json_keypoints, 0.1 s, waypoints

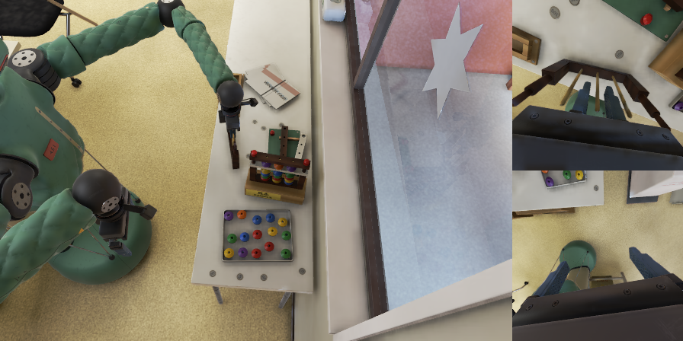R 470 -403 385, 0 0 -100, 0 -100 0, 110. L 748 62 119, 0 0 -100, 6 -100 0, 26. Base. Camera 731 -736 1221, 7 49 -87, 99 -10 3
{"right": {"points": [470.5, -403.3, 504.9, 470.2, -338.0, 385.1, 470.3, -468.0, 384.8]}, "left": {"points": [747.9, 62.0, 239.3, 749.3, 39.2, 119.2, 746.7, 85.4, 119.3]}, "base": [0.0, 0.0, 0.000]}

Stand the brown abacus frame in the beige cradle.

{"right": {"points": [470.2, -403.1, 504.6, 470.0, -337.9, 384.7, 470.1, -467.9, 384.6]}, "left": {"points": [747.8, 62.0, 237.2, 749.1, 39.2, 117.1, 746.4, 85.4, 117.2]}, "base": [-0.9, -0.2, 0.000]}
